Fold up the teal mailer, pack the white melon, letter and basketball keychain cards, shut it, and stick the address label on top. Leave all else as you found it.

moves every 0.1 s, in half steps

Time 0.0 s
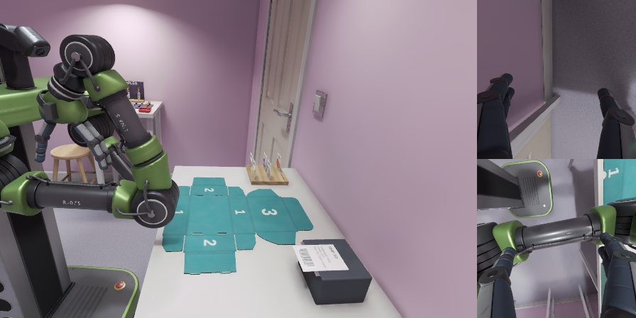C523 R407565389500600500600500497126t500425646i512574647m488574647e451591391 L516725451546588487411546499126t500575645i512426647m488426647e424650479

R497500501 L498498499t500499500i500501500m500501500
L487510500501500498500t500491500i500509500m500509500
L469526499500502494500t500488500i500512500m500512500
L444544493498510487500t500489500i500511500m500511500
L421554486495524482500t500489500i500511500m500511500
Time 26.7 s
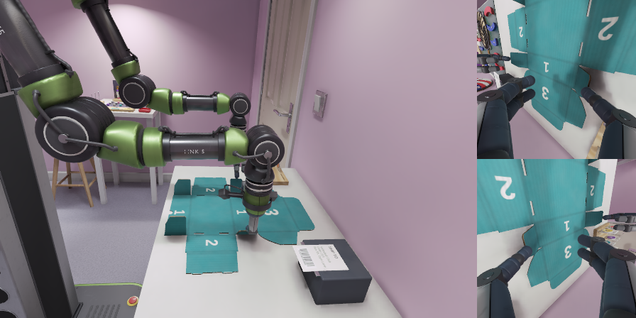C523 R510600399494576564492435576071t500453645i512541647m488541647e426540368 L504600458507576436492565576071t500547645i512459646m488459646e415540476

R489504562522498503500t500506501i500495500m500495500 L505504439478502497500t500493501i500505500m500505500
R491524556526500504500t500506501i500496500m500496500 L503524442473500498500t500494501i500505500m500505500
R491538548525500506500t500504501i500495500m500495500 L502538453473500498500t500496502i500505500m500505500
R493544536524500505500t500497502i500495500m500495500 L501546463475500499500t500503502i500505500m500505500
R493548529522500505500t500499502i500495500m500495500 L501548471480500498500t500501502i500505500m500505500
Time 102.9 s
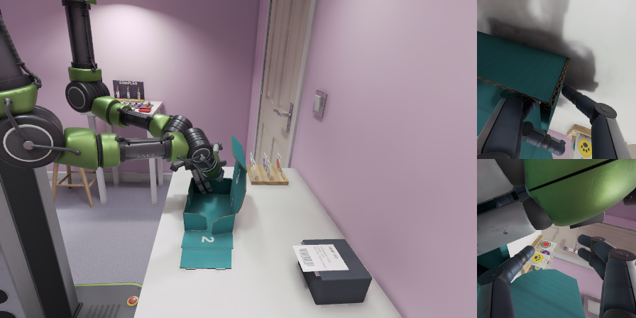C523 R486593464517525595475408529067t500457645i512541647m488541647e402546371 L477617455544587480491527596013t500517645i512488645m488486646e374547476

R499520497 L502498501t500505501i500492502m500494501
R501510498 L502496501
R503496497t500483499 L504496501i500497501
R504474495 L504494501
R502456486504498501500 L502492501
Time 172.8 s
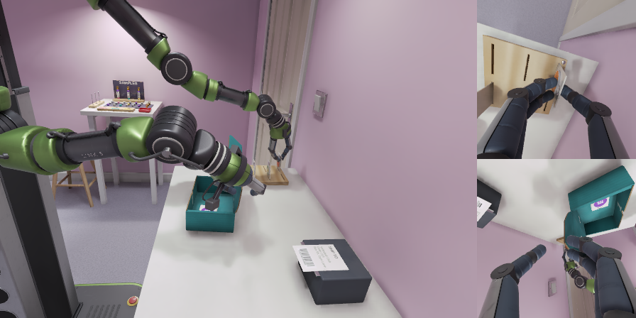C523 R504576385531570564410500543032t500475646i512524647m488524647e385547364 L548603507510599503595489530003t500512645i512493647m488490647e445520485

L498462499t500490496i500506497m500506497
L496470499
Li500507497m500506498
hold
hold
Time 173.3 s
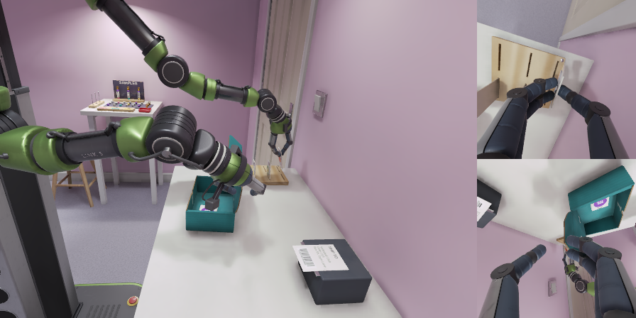C523 R504575385531570564410500543032t500475646i512524647m488524647e385547364 L548598506510599503595489530000t500509644i512493646m488491646e443522485

hold
L492466500501488496500
L484434499502476492500
L476408497505466491500
L466402494503464490500
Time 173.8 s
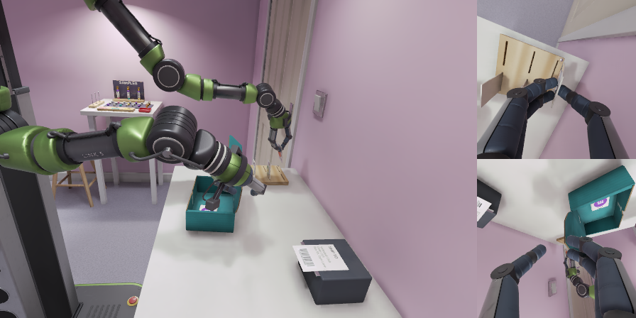C523 R505575385531570564410500543032t500475646i512524647m488524647e385547364 L547590506513599505591486539000t500509644i512493646m488491646e438527483

L433424485497466497500
L396452478487468502500
L365476468479470508500
L352486464476472511500
L347490458473472513500
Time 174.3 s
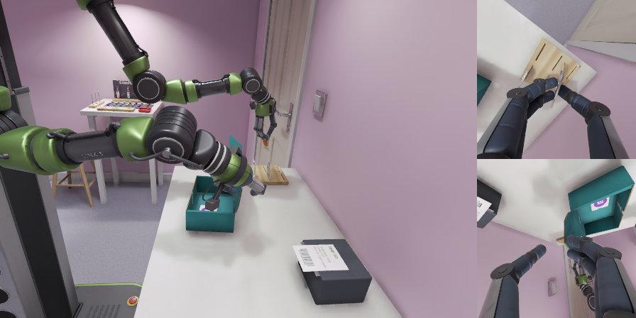C523 R504575385531570564410500543032t500475646i512524647m488524647e386547364 L528580502511599500580491559000t500509644i512493646m488491646e422537480

L347492454471472512500
L349494446471470514500
L354498438468468515500
L363500423466466515500
L373502410464464516500
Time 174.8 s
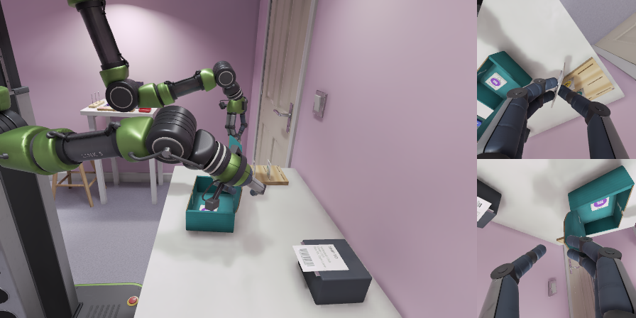C523 R504575385531570564410500543032t500475646i512524647m488524647e386547364 L498579492505598482566510575000t500509644i512493646m488491646e401545477

L389506392464464516500
L409510377461462517500
L431514365459460518500
L453516355457458518500
L473518351456458520500
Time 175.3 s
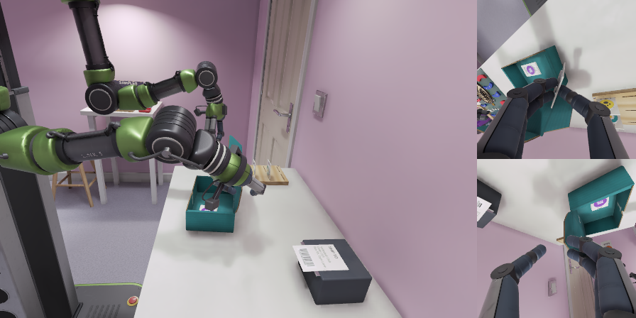C523 R504575385531570564410500543032t500475646i512524647m488524647e386547364 L481580471503592461545534583000t500509644i512493646m488491646e388547474

L491520348454456519500
L505520351454454519500
L513522357454456519500
L515542379466468515500
L513564404
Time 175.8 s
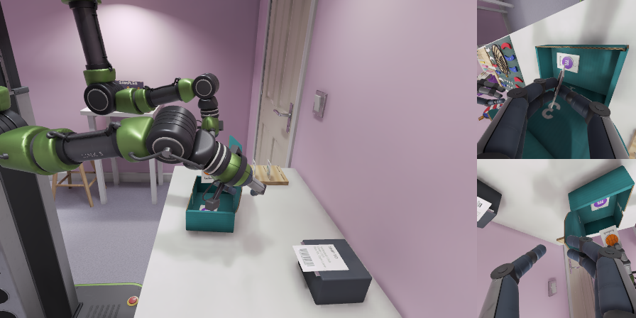C523 R504575385531570564410500543032t500475646i512524647m488524647e386547364 L480584441508577437514562578000t500509644i512493646m488491646e390547473

L512584422491492503500
L508590433
L505584449
L503570465
L500546481
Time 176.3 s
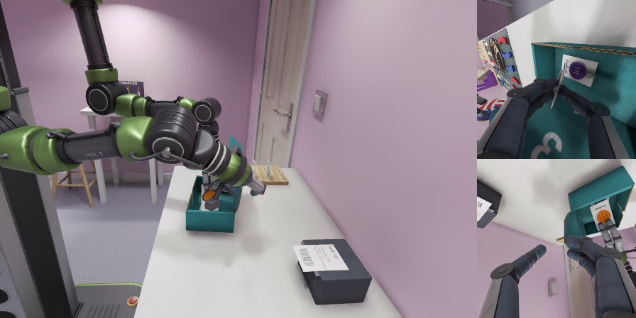C523 R504575385531570564410500543032t500475646i512524647m488524647e386547364 L483601426509574433508566574000t500509644i512493646m488491646e392546471

hold
hold
L497502501
hold
hold
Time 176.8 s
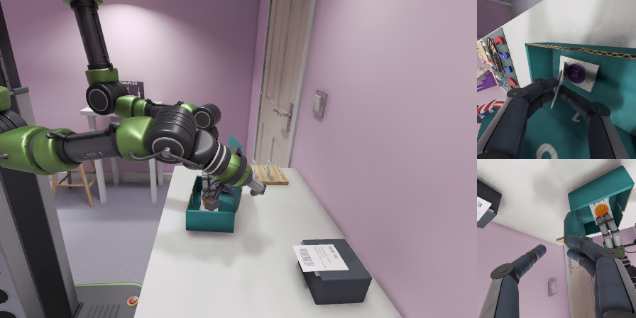C523 R504575385531570564410500543032t500475646i512524647m488524647e386547364 L483604425510574433508566574000t500509644i512493646m488491646e392546471

hold
hold
L497506503504500499500t500497499i500504499m500503499
L496512505508498500500t500499500i500501500m500501500
L494518506510498501500t500502500i500499500m500498500
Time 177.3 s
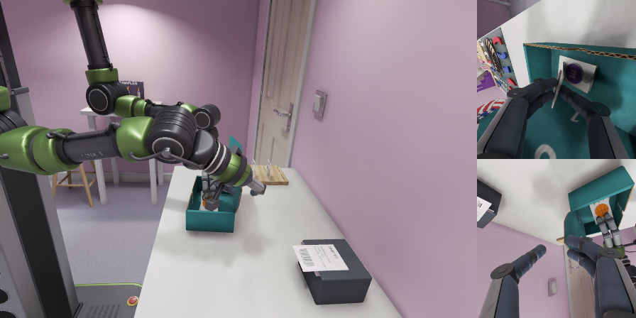C523 R504575385531570564410500543032t500475646i512524647m488524647e386547364 L482605425510575434508565575001t500510645i512493647m488491646e392546471

L496520507513498500500t500500499m500499500
L496522507513498500500t500501500i500499500m500498500
L496522507515498500500t500499500m500499500
L494520505516498501500t500508500i500489499m500491500
L496518505521498500500t500505500i500492499m500496500
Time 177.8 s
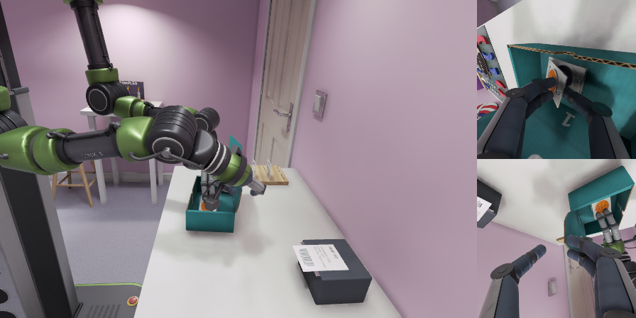C523 R504575385531570564410500543032t500475646i512524647m488524647e386547364 L482610427510580442507558581007t500513645i512490647m488488646e393546470

L496516505523498499500t500512500i500486499m500491500
L498516508525498500500t500507500i500493500
L498512520527496500500t500505500
L496502532527496500500
L493476536
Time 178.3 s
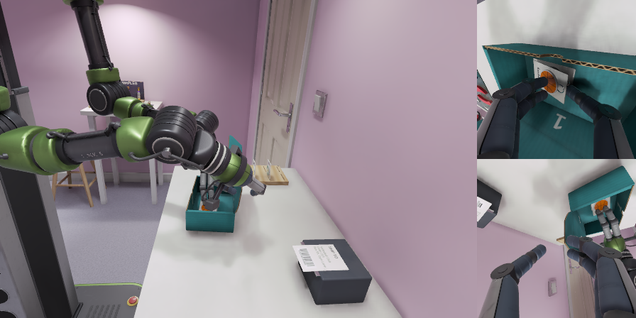C523 R504575385531570564410500543032t500475646i512524647m488524647e386547364 L482613429511588455505545589027t500523645i512479646m488479646e394546469

L489448530
L486426525t500499500
L485416521500500500500
L483412520
L484416524498504499500t500500501m500499500
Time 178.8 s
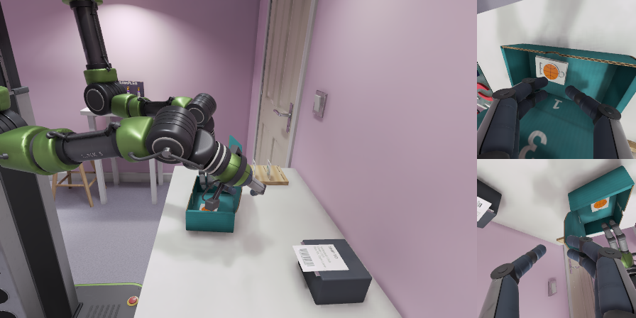C523 R504575385531570564410500543032t500475646i512524647m488524647e386547364 L480600435512591460504540592026t500522645i512479646m488479646e391546470

L487428548498518487500t500501500
L491446575498532472500t500501500
L495458597500544460500
L499464604500550454500t500501500i500499500m500499500
L510464602500552452500
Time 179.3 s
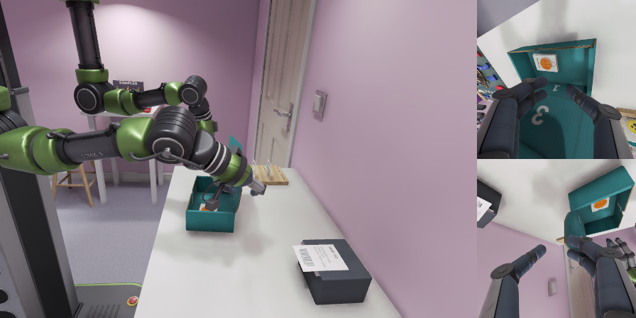C523 R504575385531570564410500543032t500475646i512524647m488524647e386547364 L479589449519587455530538587028t500523645i512479646m488478646e379547474

L522466597500552452500
L540466588500552452500i500499500
L552466581500552452500t500501500m500499500
L569464574501550450500
L581464569501550450500t500501500i500499500
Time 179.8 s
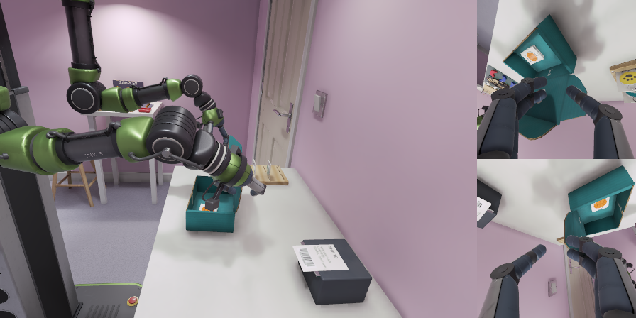C523 R504576385531570564410500543032t500475646i512524647m488524647e386547364 L486582464526580446566526571030t500524645i512477646m488477646e376547473

L591464564501550450500
L593466558502548453500
L570472543503534465500
L538484525503520478500
L514492509501508490500
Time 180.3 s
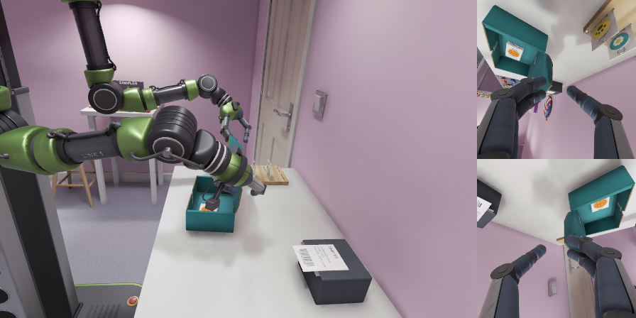C523 R505576385531570564410500543032t500475646i512524647m488524647e386547364 L503576475531571437589501545031t500525645i512477646m488477646e388547477

hold
hold
hold
R495516522500502500500t500501500i500499500 L497510484
R493532544t500504499i500496499m500497499 L497520470t500496499i500502500m500502500
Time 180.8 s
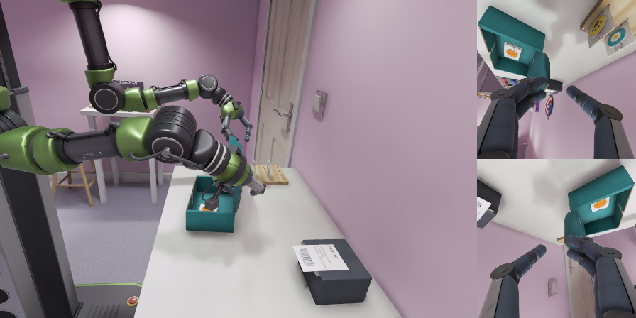C523 R504576385531570564410500544032t500475646i512524647m488524647e386547364 L504576475532571437590500544031t500525645i512477646m488477646e389547477

R489546562499504502500t500504500i500496500m500496500 L495530456t500497500m500503500
R487546563t500503499i500497499m500497499 L494532452t500497500m500502500
R489534547t500507498i500494499m500494499 L495534450t500494498i500505499m500505499
Rt500501500i500499500m500499500 L494532452t500499500i500500501m500501500
Rt500505499i500496499m500497499 L496522465t500496499i500503499m500504499
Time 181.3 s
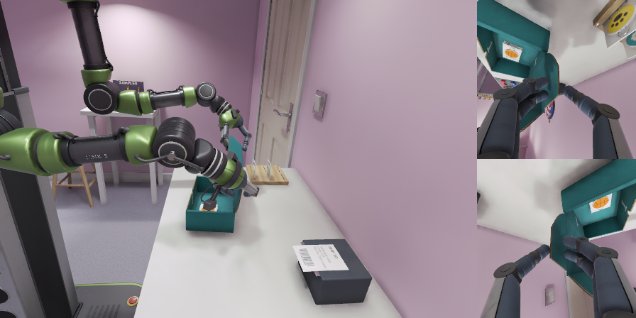C523 R503584395532571563411500545019t500482644i512518646m488518646e383547364 L503582466531571437590500544022t500519644i512480646m488481646e386547475

Rt500499501i500501501m500500501 L498512480t500501502i500501501m500501501
R497500501t500502500i500497500m500498500 Lt500498500i500503500m500502500
Rt500501501i500498501m500499501 Lt500499501m500502501
R497498501t500503500i500495500m500496500 Lt500496500i500505500m500505500
R497498501t500503500i500495500 Lt500496500
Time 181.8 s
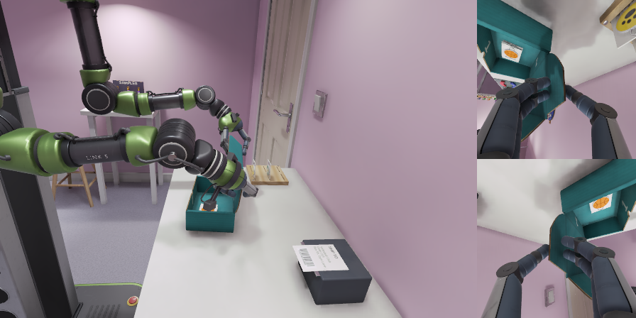C523 R503584396532571563411500545016t500484645i512515647m488517646e383547364 L503584464532571437590500544017t500517645i512483646m488483647e385547475

Rt500504500i500495500m500496500 L499498497t500495500i500504500m500505500
Ri500495500m500496500 Lt500496500i500505500m500505500
Rt500503500i500495500m500496500 Lt500496500i500505500m500505500
Rt500504500i500495500m500496500 L498498499t500495500i500505500m500506500
Ri500495500m500498500 Lt500501500i500505500m500500499
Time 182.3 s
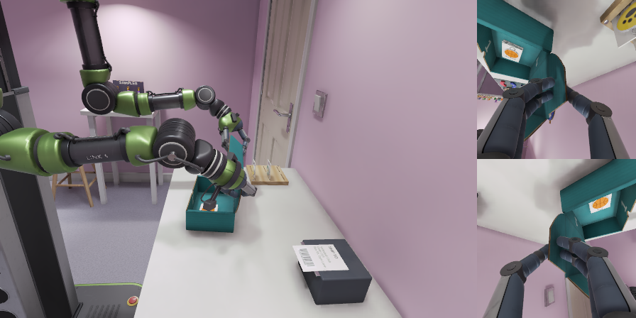C523 R503584396532571563411500545005t500488645i512508647m488512647e383547363 L503584464532571437590500544006t500512646i512490647m488489647e385547475

Rt500501499i500498499m500498499 Lt500501500i500505500
Rt500505497i500496497m500495497 Li500505500
Rt500510495i500493496m500491496 Lt500494498i500502499m500506499
Rt500511495m500491496 Lt500489496i500504497m500509498
Lt500486494i500507496m500512496
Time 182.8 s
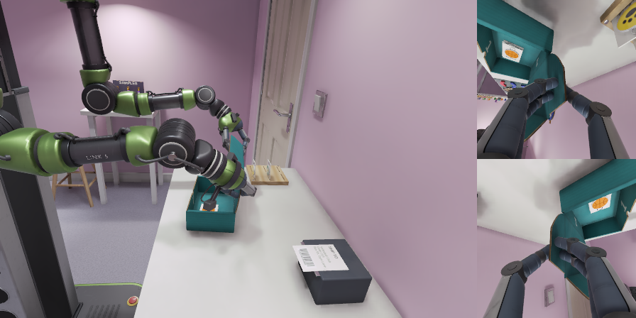C523 R503584396532571563411500545001t500490644i512505645m488510646e383547363 L503584464532571437590500544002t500511645i512494646m488490647e385547475

R499498502 Li500508496
hold
L498498499
hold
Lm500511496
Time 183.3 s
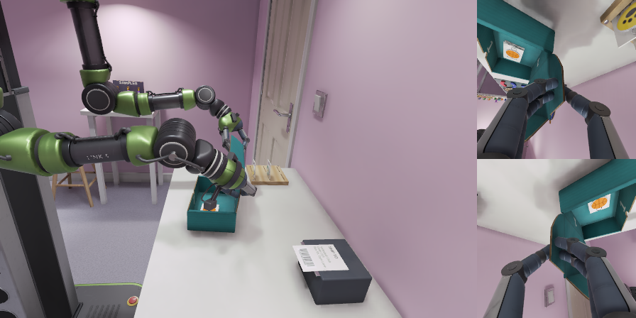C523 R503584396531571563411499545000t500490644i512505645m488510645e383547363 L503584464531571437590500544000t500509645i512495645m488491646e385547475

hold
hold
R484498505500516500500 L481500494500482500500
R468498509500530500500 L463498491500464500500
R458496514500542500500 L448498484500450500500
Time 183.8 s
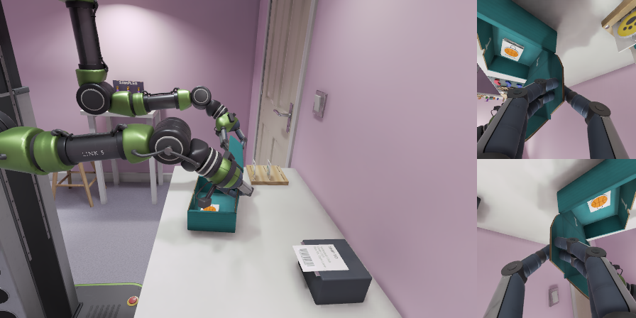C523 R502584397535571561414499551000t500490644i512505645m488510645e381547363 L502584463536571439586500551000t500509645i512495645m488491646e381547474

R453496517501546498500 L443496480500444500500
R456496520501546498500 L447496475500444500500
R461496523501548498500 L452496472500444500500
R464496527501548498500 L458498468501444498500
R464498528501548496500 L456500465499442497500
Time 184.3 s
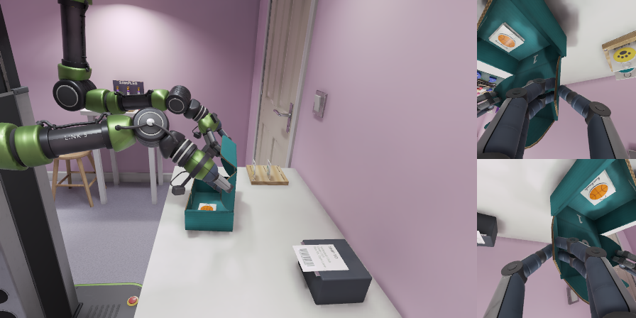C523 R494584400552572547434499575000t500491644i512505645m488508645e372545357 L492584460555572457561501579000t500509644i512493646m488495645e364546475

R458504529500546492500 L453504464499444491500t500490496i500510495m500505497
R451508529503542484500i500492497m500497499 L446508464498448485500
R444516526503538476500 L439516466500452475500
R439522521506532468500i500490495m500499500 L435522467502458467500
R440528512506520460500 L434528475502470459500
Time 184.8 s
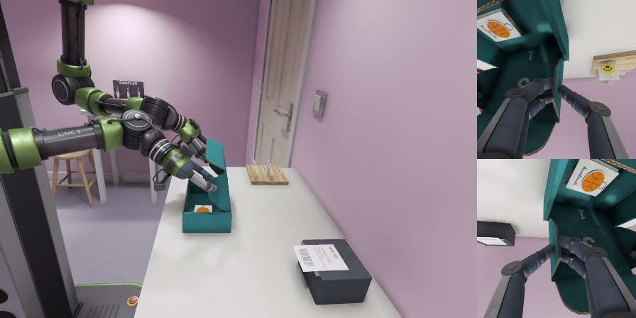C523 R484587405572563529460504592000t500491644i512509647m488505644e372544349 L480586453576563481527496596000t500509644i512492647m488496645e357544484

R444532505507508452500i500488494 L437534480502482453500
R448536500505500449500t500508497i500488494m500497499 L442538486503492449500
R453540498506496447500 L445542489506496447500i500513494m500504498
R459542498506494447500 L454546492506500447500
R465546499506494447500 L463548492508502448500
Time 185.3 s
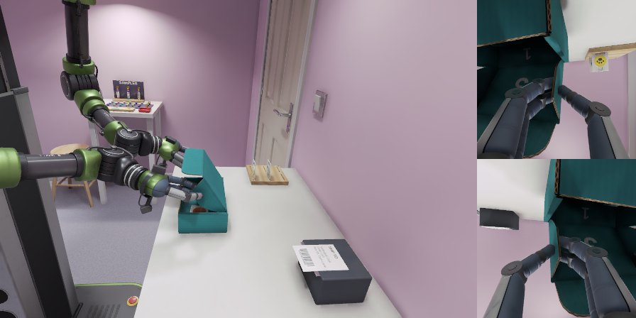C523 R475594404590533529465514593000t500491644i512509647m488504644e373542340 L470593452594533489517486598000t500509644i512492647m488496645e357542495

R471548499504492447500 L470550495508506448500
R475546499503492451500 L474550496509506450500t500492497i500510495m500503499
R483534501501494465500 L480538496507506464500t500497499i500503499m500501500
R489518503500496479500 L489522496t500501500i500499500m500499500
L494508498t500502500i500498500m500498500
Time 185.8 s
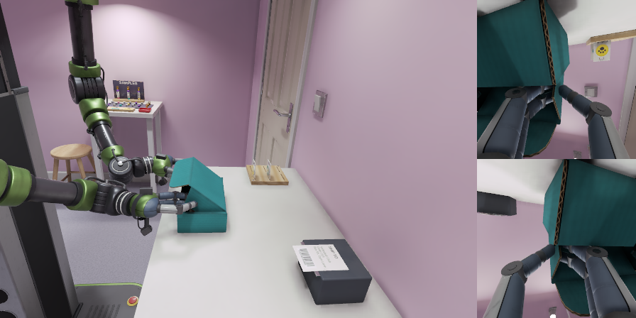C523 R471600404594508532467522592000t500491644i512509647m488504644e379544344 L467600452599508487515478597002t500512645i512491647m488495645e364544491

Lt500499500i500500499m500499500
L498500499502502501500t500499499i500499500m500498500
L500498500501502503500t500501499i500496500m500496500
Lt500508499i500490500m500489501
L496498501t500505499i500494500m500493501
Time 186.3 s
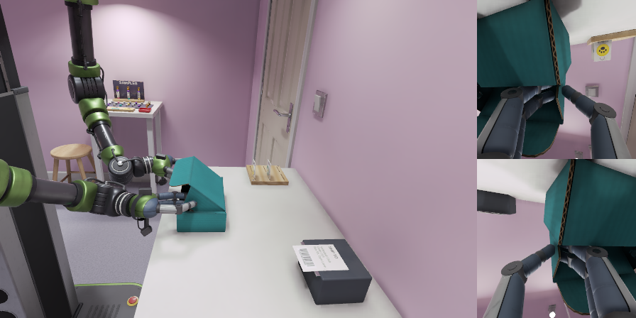C523 R471600404594507532467522592000t500491644i512508647m488505644e380544345 L466600452599509486516478596014t500518645i512485646m488488645e364544492

L479498500t500509500i500493500m500490501
L459498498t500505501i500495500m500493501
L442498497t500502501
L436496503499500502500t500501500i500496500m500495500
L440482538496498511500
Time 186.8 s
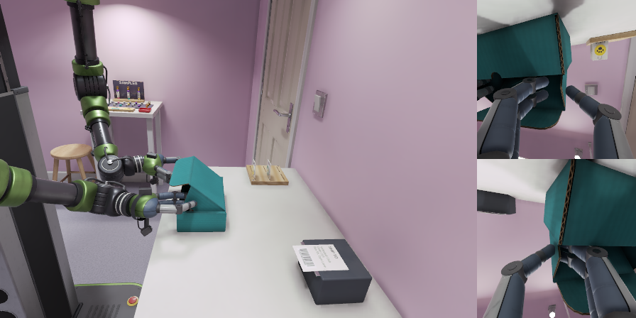C523 R471600404594507533467522592000t500491644i512508647m488505644e380544345 L458599452599510486516478596027t500523645i512479647m488479646e365543497

L452466573492496525500t500501500i500497500m500497500
Rt500507498i500488494m500496498 L476442570489506536500
L498424546486520546500t500502500i500498500m500498500
L514414517485530548500
L520414502483534547500t500501500
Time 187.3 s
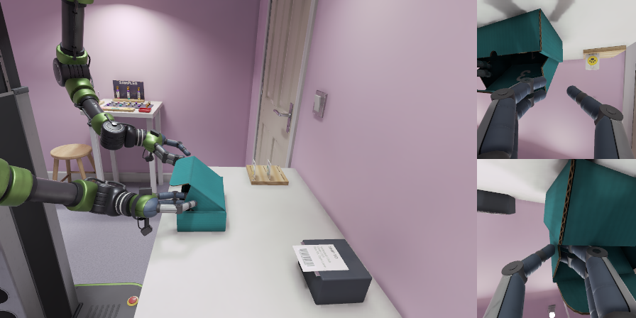C523 R471600404594507533467522592000t500491644i512508647m488505644e380544345 L455589462590536476529492595032t500525645i512476647m488476646e343533508

L523416495484534543500t500501500i500499500m500499500
L525424493485532535500
L528430492487530529500
L529438494488528526500t500501500i500499500m500498500
L533446494489528530500
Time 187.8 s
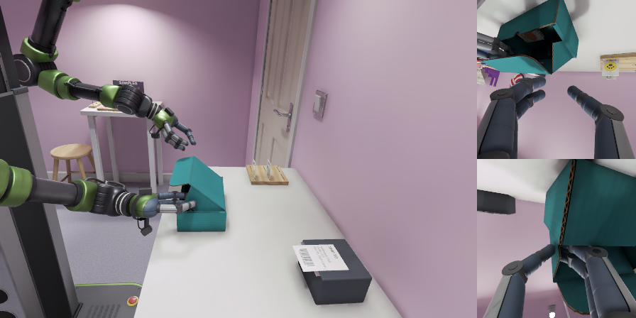C523 R471600404594507533467522592000t500491644i512508647m488505644e380545345 L460576460572554456546511588034t500526645i512475647m488475646e327530484

L539452489487532534500
L543458482485536541500t500501500i500499500
L548468473481542547500
L554478467479546552500t500502500i500498500m500499500
L560492462479548554500
